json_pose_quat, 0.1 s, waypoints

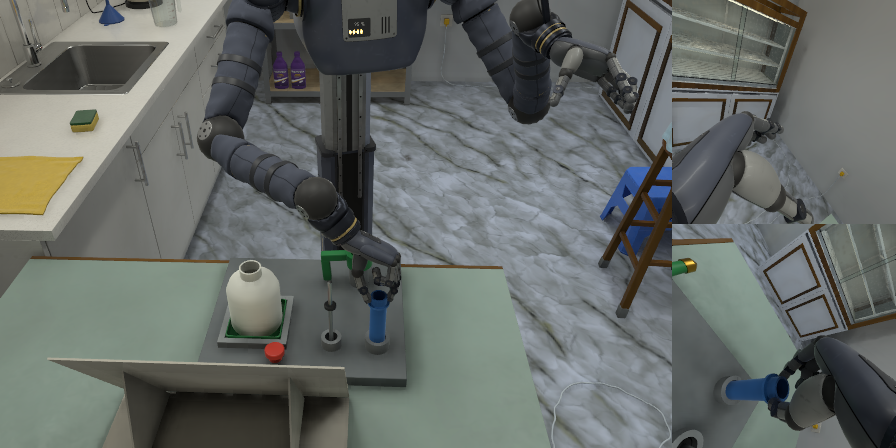R 617 -120 158, 34 -5 -94, 13 99 0, 13, tips 16 27 124, 15 67 125, 6 43 70, -10 40 62, -21 40 56. L 578 254 480, 78 -36 -52, -48 -87 -12, 96, tips 15 12 123, 21 -106 124, 4 -106 125, -13 -107 122, -28 -104 102. Base. Camera 1365 -366 899, -79 18 -59, 23 97 -2
{"right": {"position": [0.617, -0.120, 0.158], "rotation": [0.175, 0.062, 0.983, -0.012], "gripper": 0.013, "thumb": [0.016, 0.027, 0.124], "index": [0.015, 0.067, 0.125], "middle": [0.006, 0.043, 0.070], "ring": [-0.010, 0.040, 0.062], "little": [-0.021, 0.040, 0.056]}, "left": {"position": [0.578, 0.254, 0.480], "rotation": [0.071, 0.836, -0.246, 0.485], "gripper": 0.096, "thumb": [0.015, 0.012, 0.123], "index": [0.021, -0.106, 0.124], "middle": [0.004, -0.106, 0.125], "ring": [-0.013, -0.107, 0.122], "little": [-0.028, -0.104, 0.102]}, "base": [0.000, 0.000, 0.000]}

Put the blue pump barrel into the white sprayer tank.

{"right": {"position": [0.617, -0.121, 0.159], "rotation": [0.177, 0.068, 0.982, -0.012], "gripper": 0.000, "thumb": [0.017, 0.043, 0.119], "index": [0.017, 0.052, 0.121], "middle": [0.006, 0.043, 0.067], "ring": [-0.010, 0.040, 0.059], "little": [-0.021, 0.040, 0.054]}, "left": {"position": [0.577, 0.254, 0.480]}, "base": [0.001, 0.000, 0.000]}
